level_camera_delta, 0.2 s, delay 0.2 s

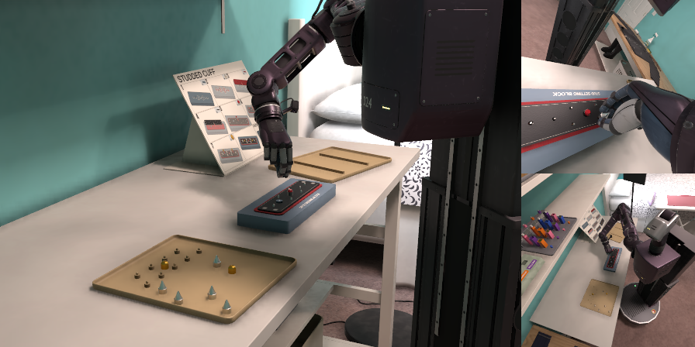R 46 385 1367, -1 100 -1, 31 -1 -95, 7, tips 12 30 104, 20 49 106, 6 49 104, -9 35 48, -18 35 43. Base. Camera 475, 0 27 96, 100 0 0

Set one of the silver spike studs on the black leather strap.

R553510568500500499493t501506498i499496499m500497499r500500500l500500500 B500500500
